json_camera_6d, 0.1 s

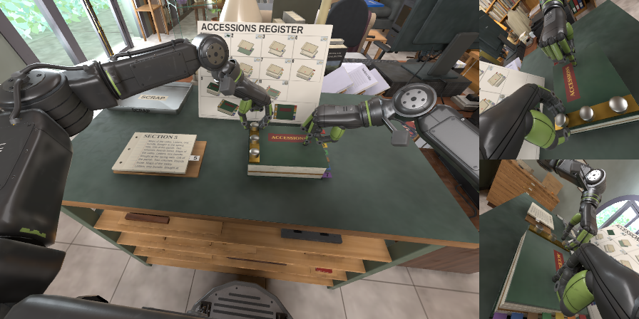R 186 -48 522, -34 53 78, -89 -46 -7, 0, tips 21 44 80, 17 49 125, 6 44 75, -10 40 66, -20 34 61. L 42 -101 548, 0 66 75, -98 16 -14, 27, tips 15 -26 124, 24 -68 125, 6 -68 125, -10 -40 65, -22 -39 60. Base. Head 7 49. Camera 430, 0 -66 -75
{"right": {"position": [0.186, -0.048, 0.522], "rotation": [-0.317, 0.715, -0.623, -0.887, -0.456, -0.071], "gripper": 0.000, "thumb": [0.021, 0.044, 0.080], "index": [0.017, 0.049, 0.125], "middle": [0.006, 0.044, 0.075], "ring": [-0.010, 0.040, 0.066], "little": [-0.020, 0.034, 0.061]}, "left": {"position": [0.042, -0.101, 0.548], "rotation": [0.213, 0.736, -0.643, -0.977, 0.157, -0.144], "gripper": 0.027, "thumb": [0.015, -0.026, 0.124], "index": [0.024, -0.068, 0.125], "middle": [0.006, -0.068, 0.125], "ring": [-0.010, -0.040, 0.065], "little": [-0.022, -0.039, 0.060]}, "base": [0.000, 0.000, 0.000], "head": [0.120, 0.852]}

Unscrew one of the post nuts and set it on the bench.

{"right": {"position": [0.186, -0.039, 0.530], "rotation": [-0.315, 0.712, -0.628, -0.893, -0.446, -0.059], "gripper": 0.000, "thumb": [0.021, 0.044, 0.080], "index": [0.017, 0.048, 0.125], "middle": [0.006, 0.043, 0.074], "ring": [-0.010, 0.040, 0.066], "little": [-0.020, 0.034, 0.061]}, "left": {"position": [0.041, -0.102, 0.551], "rotation": [-0.194, 0.738, -0.646, -0.981, -0.149, 0.124], "gripper": 0.027, "thumb": [0.015, -0.026, 0.124], "index": [0.023, -0.068, 0.125], "middle": [0.006, -0.067, 0.125], "ring": [-0.010, -0.040, 0.065], "little": [-0.021, -0.040, 0.060]}, "base": [0.000, 0.000, 0.000], "head": [0.120, 0.852]}
